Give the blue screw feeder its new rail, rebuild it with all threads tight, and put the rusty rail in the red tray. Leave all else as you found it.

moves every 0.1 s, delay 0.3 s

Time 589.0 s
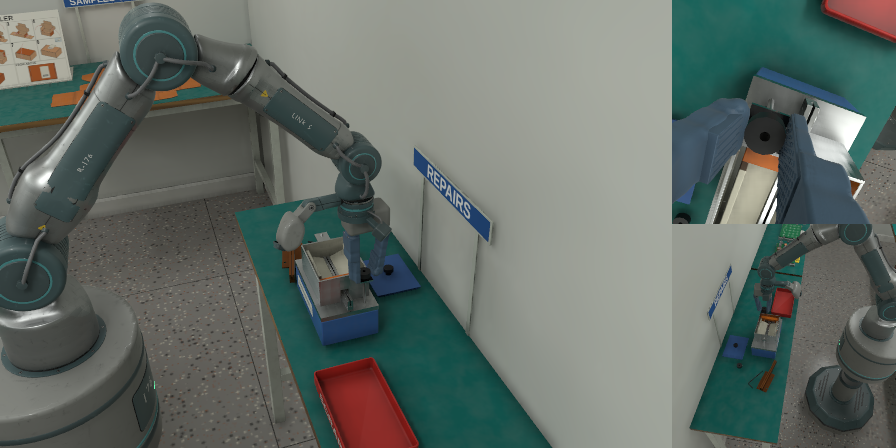C531 R503685506500600499402500482025e432562482

R502498504500555499500
R503498503500555499500
R503498502501555499500
R504498501501555499500
R504498500500555499500
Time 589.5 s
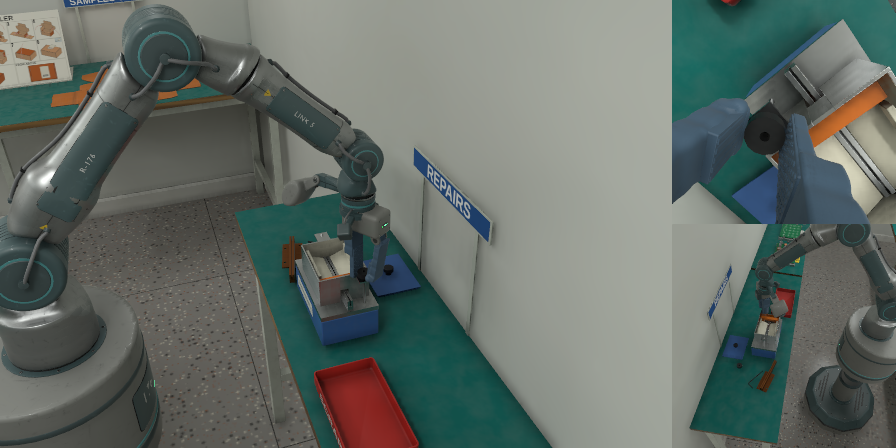C531 R505685509500600499435500576025e433563484

R504499499500555499500
R504499498500555499500
R503499496500555499500
R503499496500555500500
R502499495499555500500
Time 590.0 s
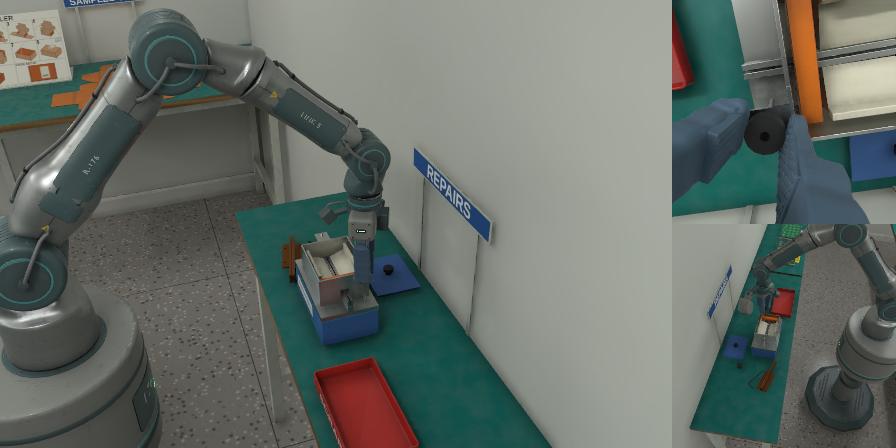C531 R508685510500600500533500594025e435565484

R501499494499555500500
R500499494499555500500
R499499494499555500500
R497499494499555500500
R496499494499555500500
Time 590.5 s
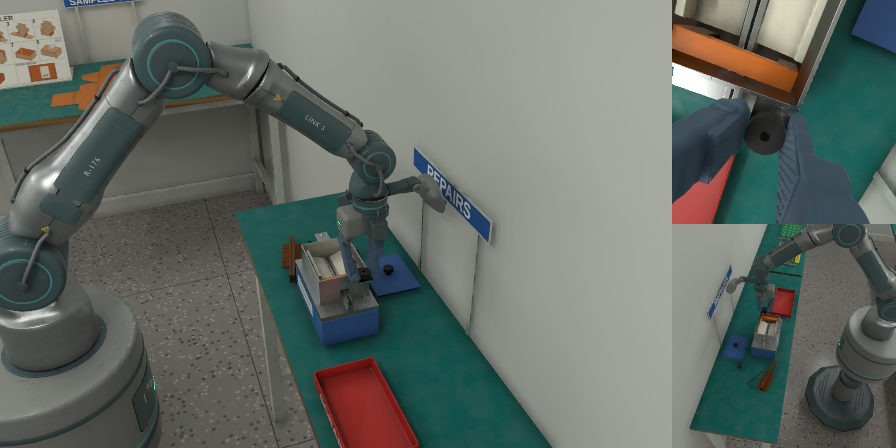C531 R510685507500600500598500519025e435565482

R495499495499555500500
R495499496499551500500
R496499497499531500500
R498499499500511500500
hold
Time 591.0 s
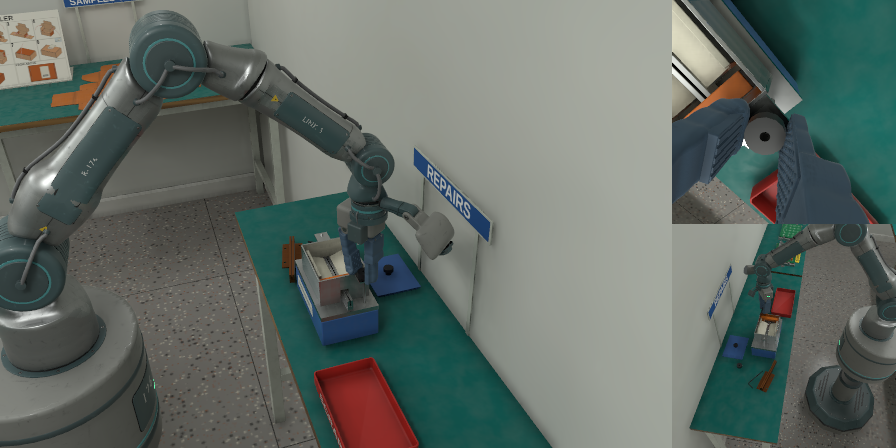C531 R508685504500600500559500419025e434564481

hold
R500499499500499500510
R500499498500495500506
R502499500500476500500
R504498503500454500500
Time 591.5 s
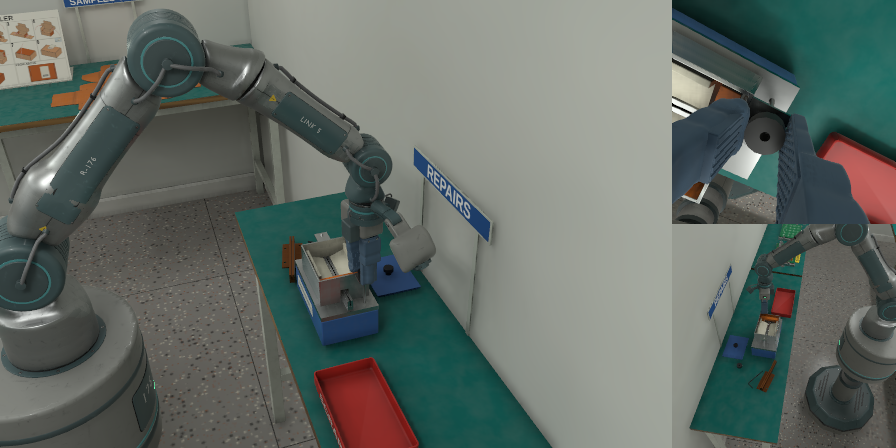C531 R508685504500600500551500414025e434564481

R503498506500444500500
R502499506500443500500
R501499506501443500500
R499499506501443500500
R497499506501443500500
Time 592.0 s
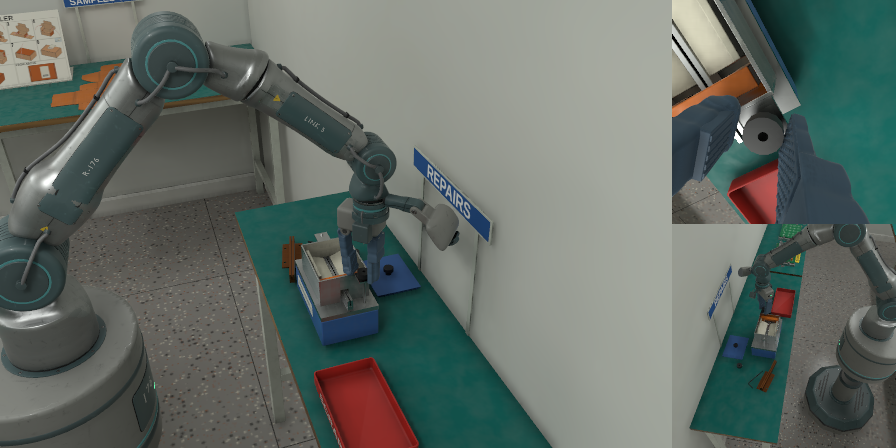C531 R510685506500600499597500476031e436565482

R496499506500443500500
R494498505500443500500
R493498504501443500500
R493499502501443500500
R492499501500443501500
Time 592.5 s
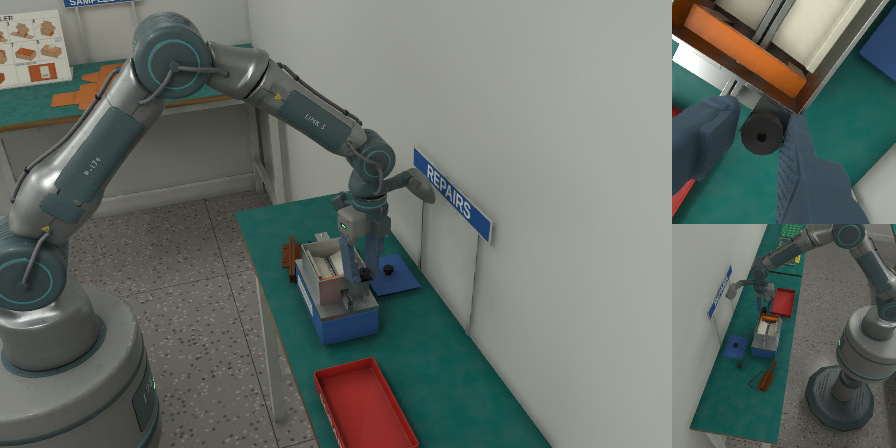C531 R509685510500600499566501575031e435565484

R492499499500443501500
R493499498500447501500
R495498498500467500500
hold
R499499499500499501500
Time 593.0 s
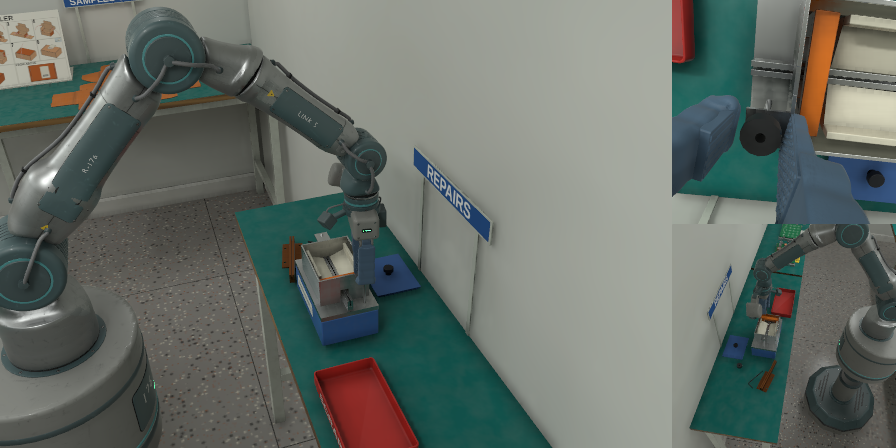C531 R505685510500600499466501594031e433564484

hold
hold
R500498498501500499497
R500497498501500499490
R500498498
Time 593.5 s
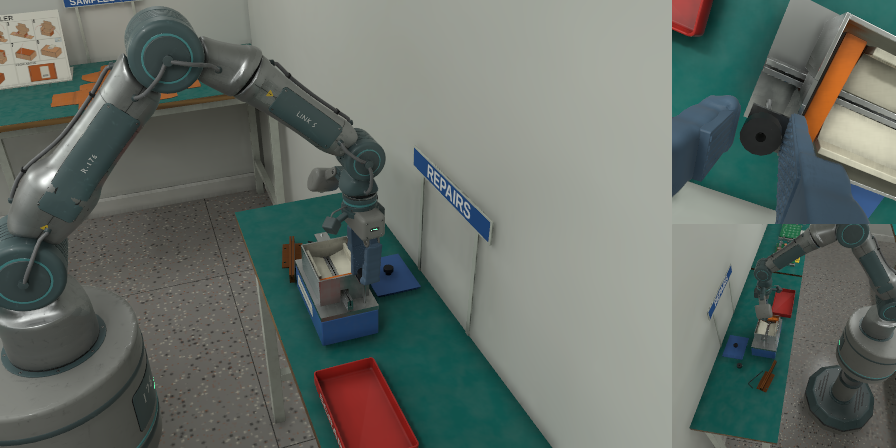C531 R505685510500600499457500590031e433564484

hold
hold
R500499500500504500495
R502499500500524500500
R504499501500546500500
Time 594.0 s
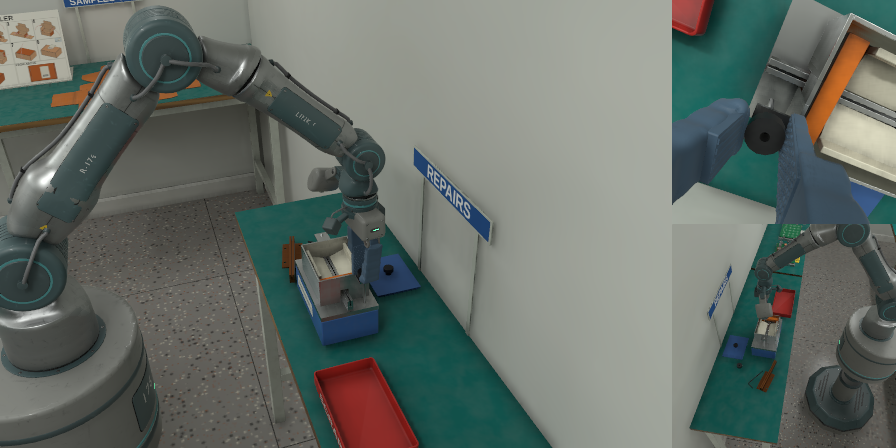C531 R505685510500600500457500590025e433563483

R506499500500556500500
R506499498500557499500
R505499497499557499500
R505499496499557499500
R504499495499557499500
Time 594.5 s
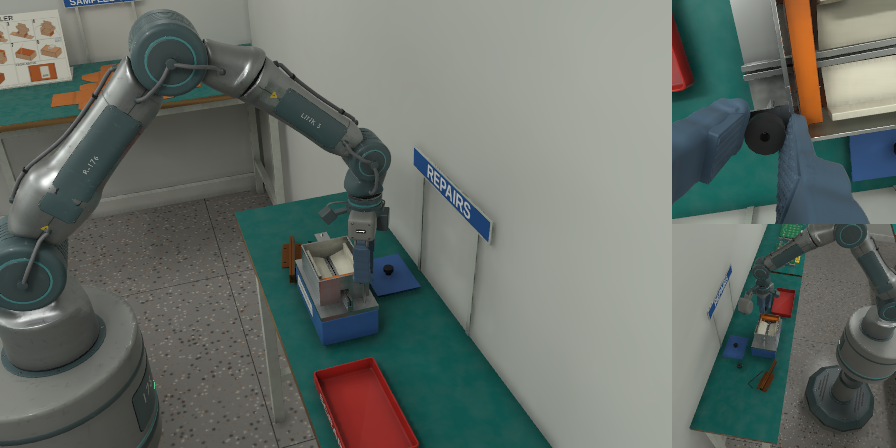C531 R508685510499600501535500594025e435565483

R503499494499557499500
R501499494499557499500
R500499493500557500500
R499499493500557500500
R497499493499557500500
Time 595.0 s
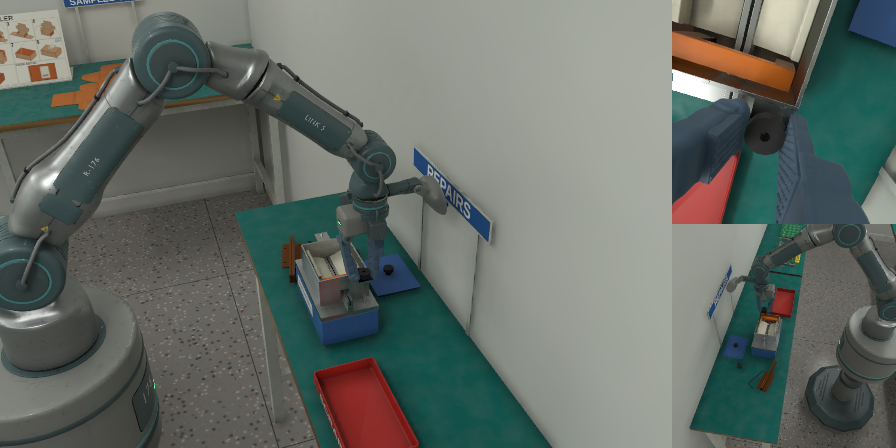C531 R510685507500600500599500513025e436565482

R496499494499557500500
R496499495499553500500
R497499497499533501500
hold
R499499499500501500500
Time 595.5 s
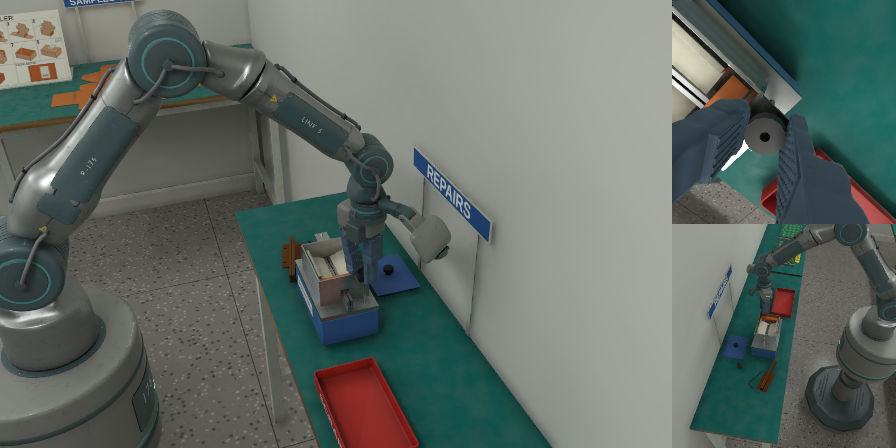C531 R508685504501600501559500419025e434564481

hold
hold
R500499499500500500510
R500499498500500500508
hold
hold
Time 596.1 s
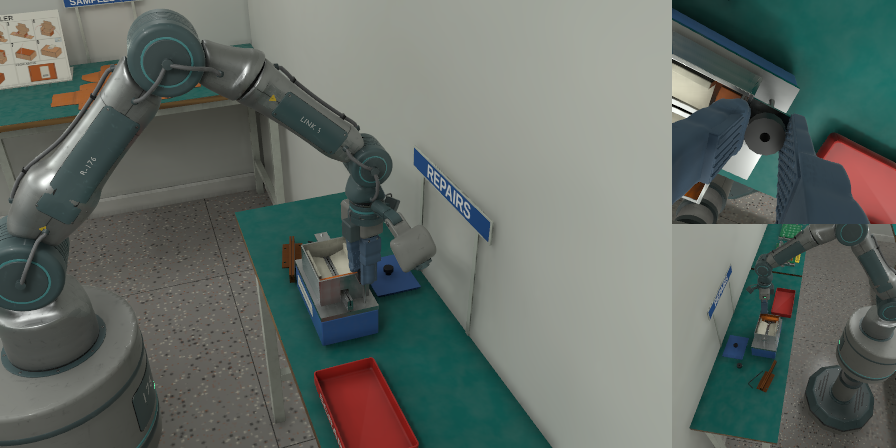C531 R508685504500600500551500414025e434564481

hold
hold
hold
R499497500
R499493500
R499482499
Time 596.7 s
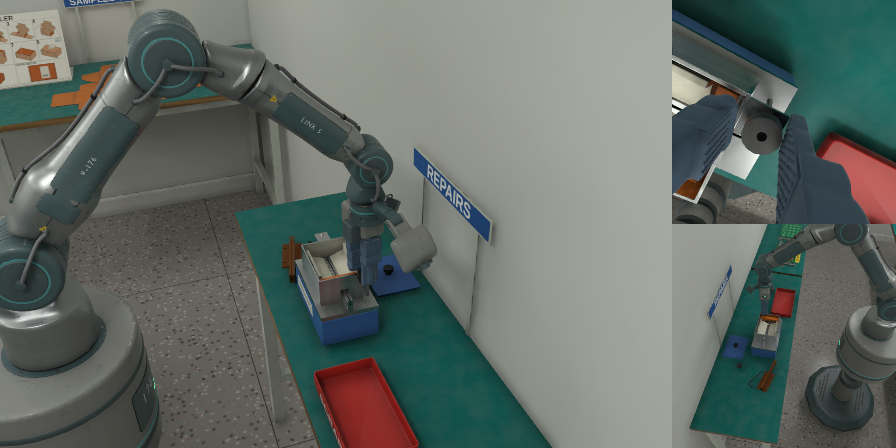C531 R508685504500600500551500414033e435564481

R499471500500497500500
R498470503500486500500
R498476507500473500500
R498486509500466500500
R497494510500463500500
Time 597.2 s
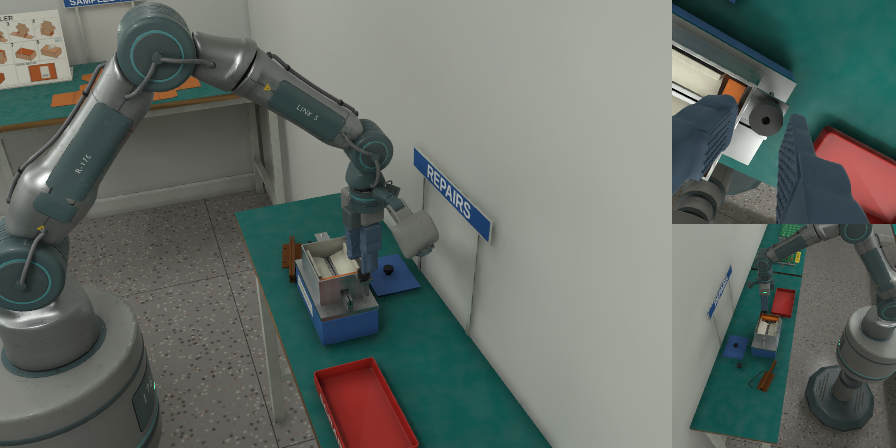C531 R508675504501600500558500419033e430560480

R497499509500462500500
R497500509500462500500
R497499510500462500500
R497499510501462500500
R498500510501462500500
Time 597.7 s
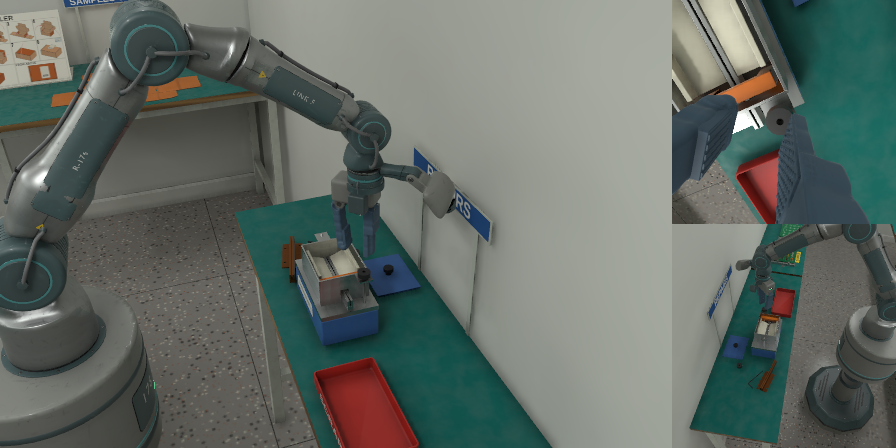C531 R507672510500600500597500475033e429560482

R498500509501462500500
R497500510500461500500
R497500510500462500500
R497501510500462500500
R497501509501462500500
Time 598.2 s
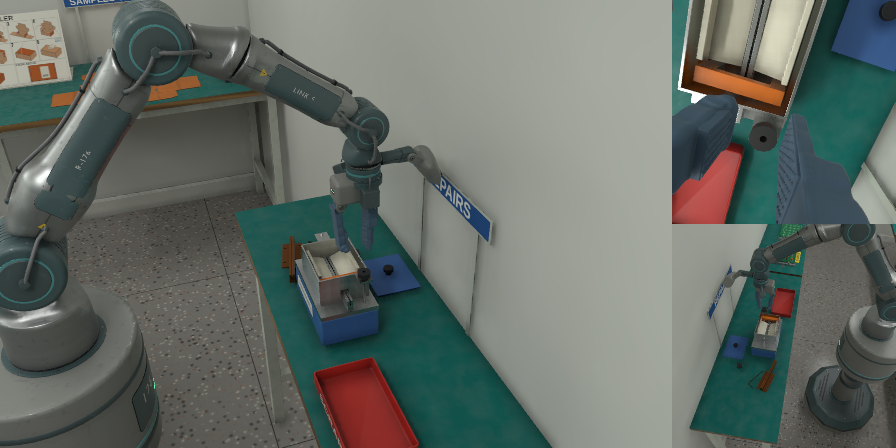C531 R507673516500600500588500547033e429561485

R497500509501462500500
R497499509500462500500
R497500509500462500500
R497500510500462500500
R498499510501462501500
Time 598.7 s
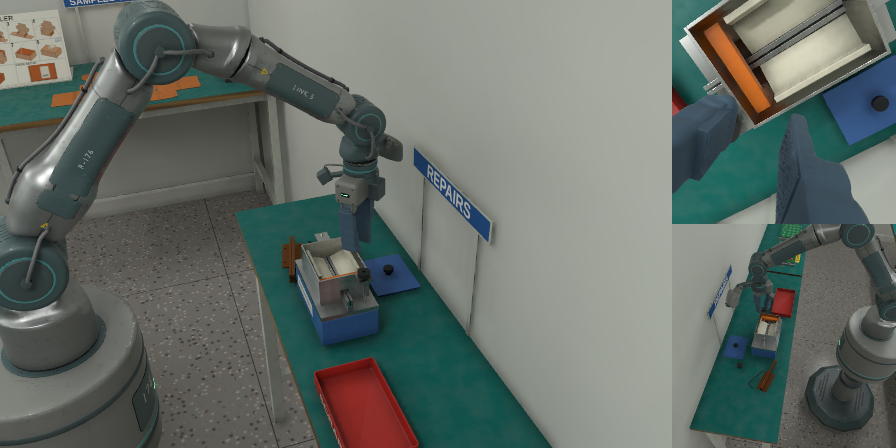C531 R505673521501600500535500594033e429562487

R498499509500462501500
R497500509500462500500
R496501510500462500500
R497500510500462500500
R498500509500462500500
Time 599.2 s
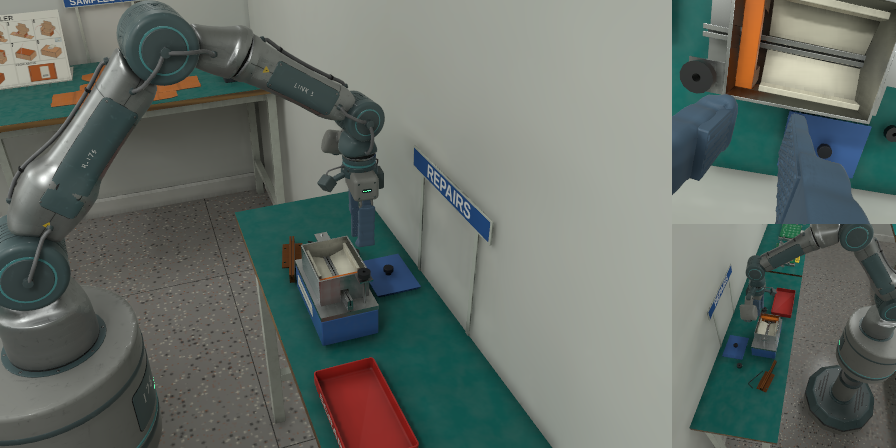C531 R505674527500600500463500593033e429563490

R497500510501462500500
R497500511501462501500
R497500513500462500500
R496501514500461500500
R495501517500461500500
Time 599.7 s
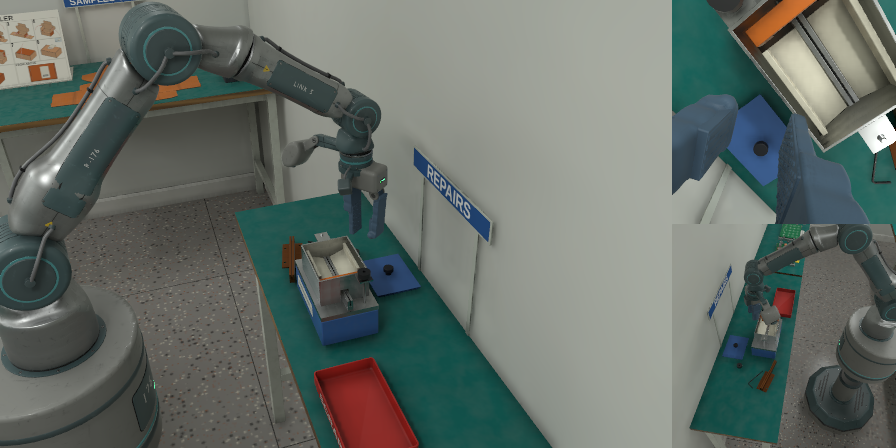C531 R504675534500600500410500544033e430564493

R495501522500463500500
R493503533500471500500
R492505545500480500500
R490508552500489500500
R490512552500496499503
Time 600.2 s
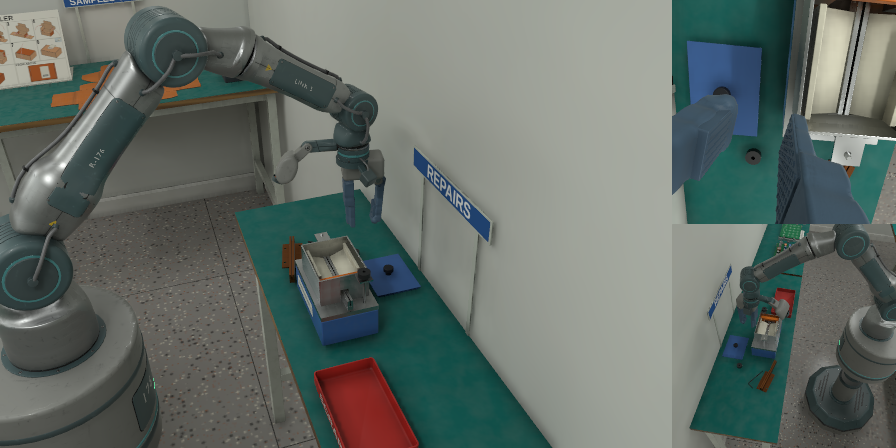C531 R501676546500600500403500478033e430568500

R491524545
R492537535501501500500
R495548520
R498553508
R500554500
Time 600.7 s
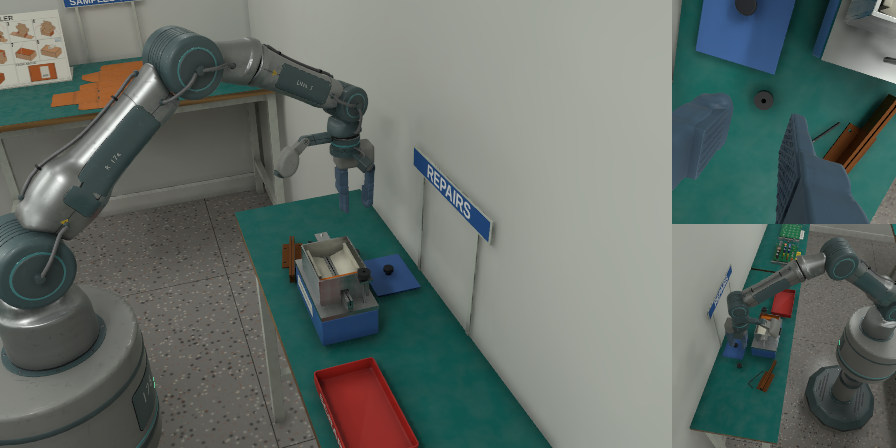C531 R497688572500600499405500468036e433582516

R500549498
R499529498
R499508499
hold
hold
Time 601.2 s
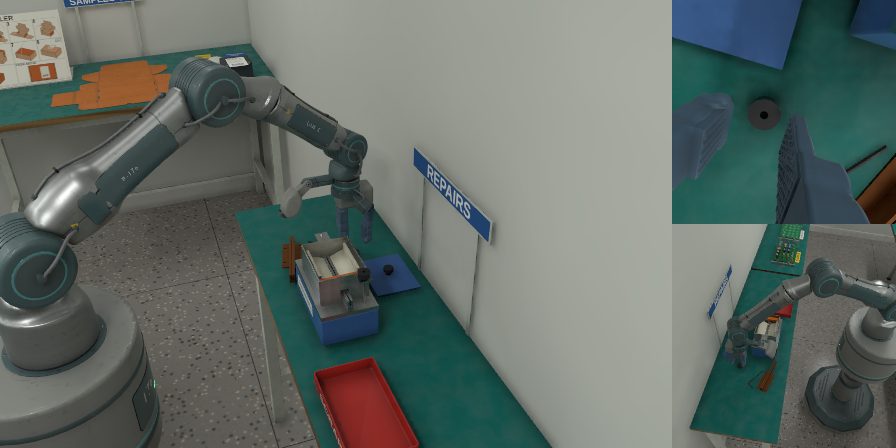C531 R497714574500600500405500468036e438595522

hold
hold
hold
R500498498
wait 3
R498505499499500502500
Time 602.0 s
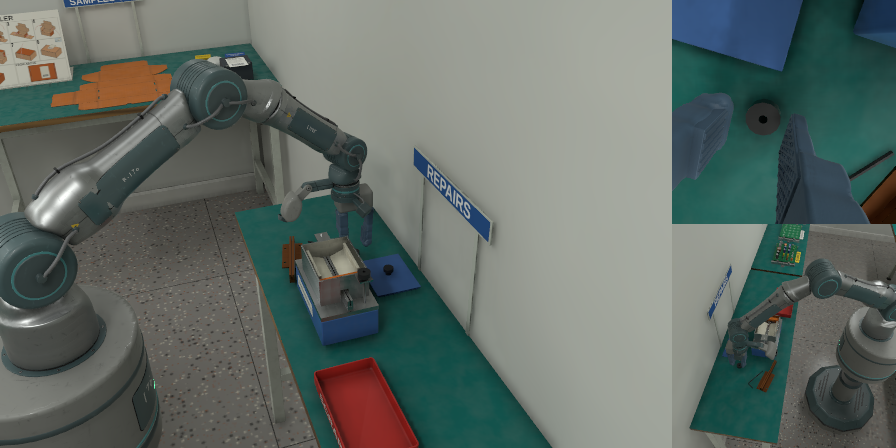C531 R497714574500600500405500469036e438595521

R498511499499500504500
R499513499499500504500
R500509499
R499504499
hold
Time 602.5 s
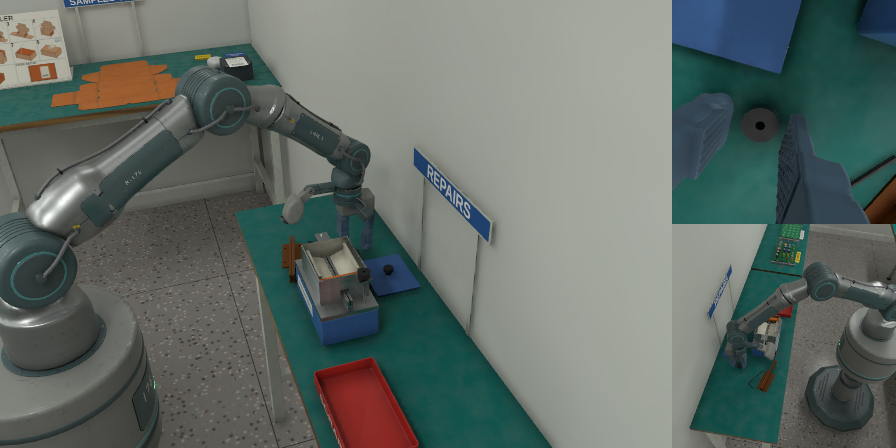C531 R497718574496600499405495469036e440600522

hold
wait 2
R499500499
R499501499
R499501499
R499501499
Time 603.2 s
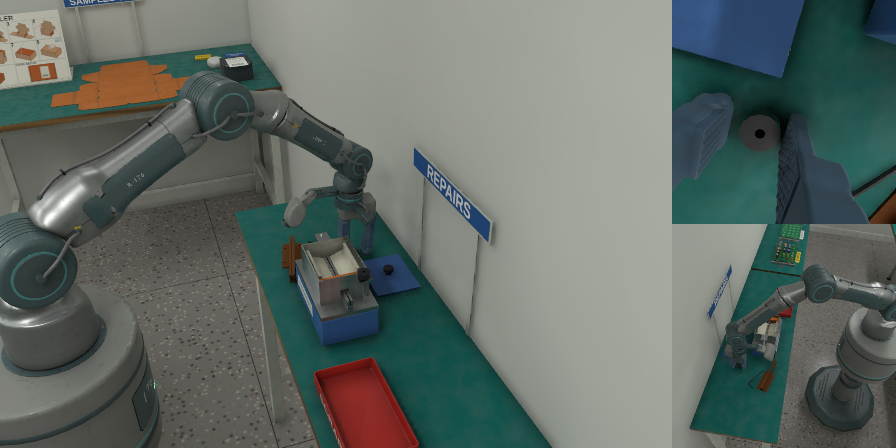C531 R497720574495600499405495469036e441601523

R499502499
R499498499
hold
hold
hold
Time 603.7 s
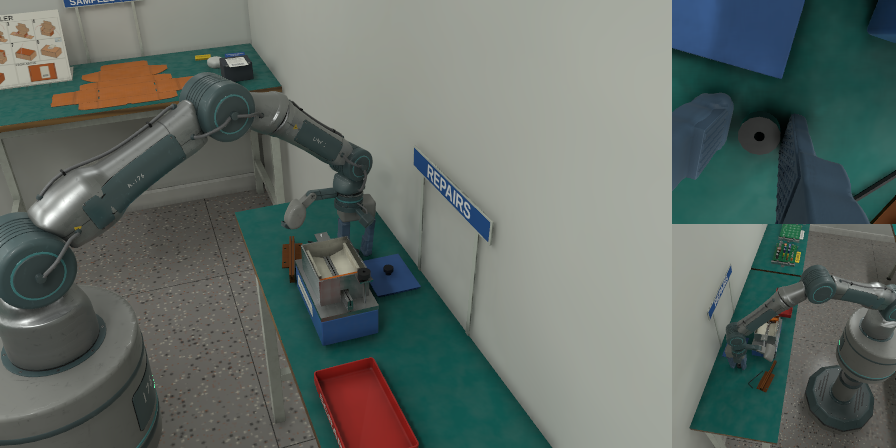C531 R497721574495600498405495469036e441602523

hold
hold
R499499499500500500493
R500499499
R501498499
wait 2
R500498500500500500492
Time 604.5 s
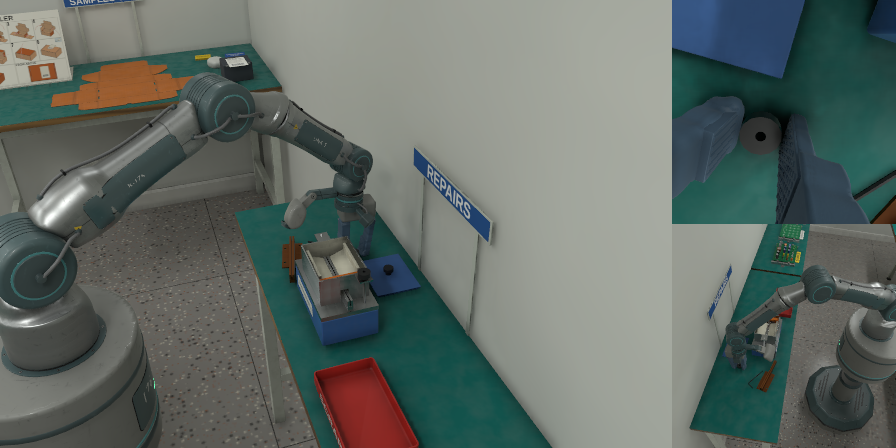C531 R497721574495600498405495469029e441602523

hold
R499499499
hold
R499498499500500500493
R500498499500500500504
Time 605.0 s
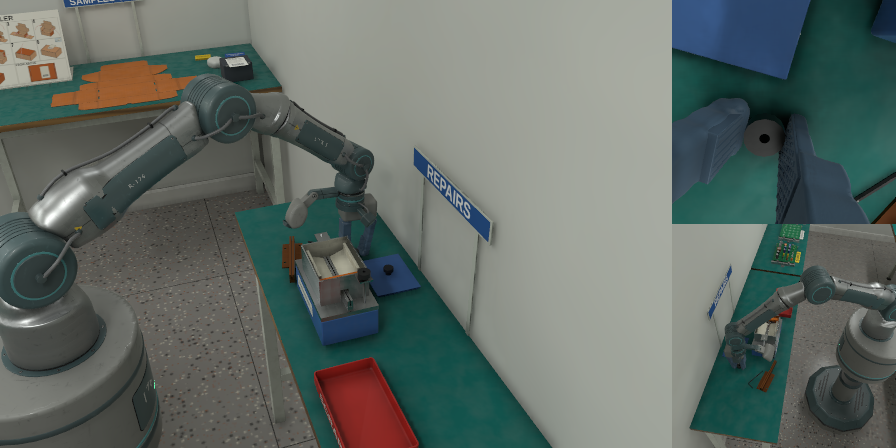C531 R497721574495600498405495469025e441602523

hold
hold
hold
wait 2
R499478499
R499456499
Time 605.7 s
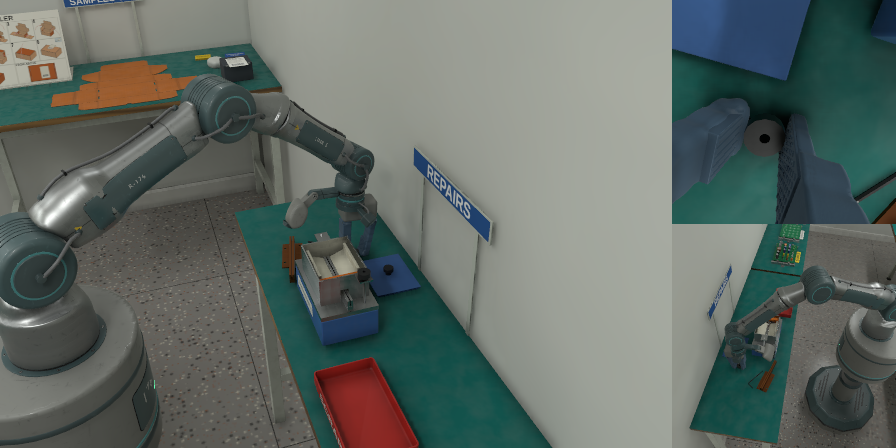C531 R498720574495600498405495469025e441602523

R498443499
R498442497
R495442491
R491445483
R484455470
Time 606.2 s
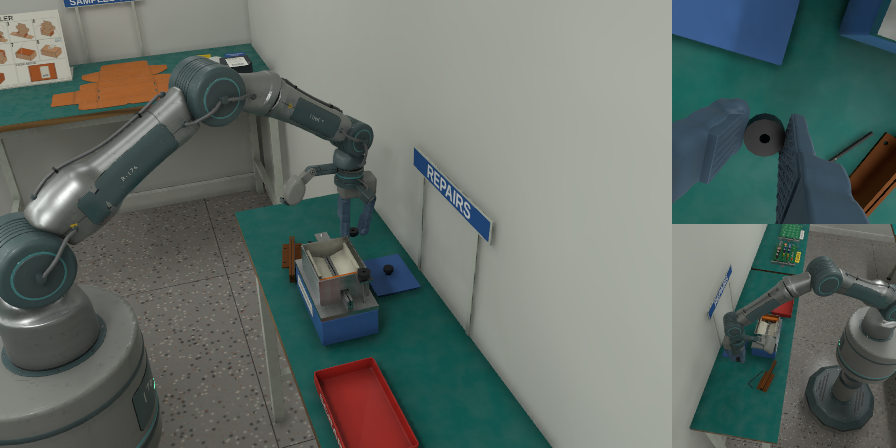C531 R497699574495600498405495469025e437590519

R478466459
R474477451
R473488450499500502500
R477505459
R484518470
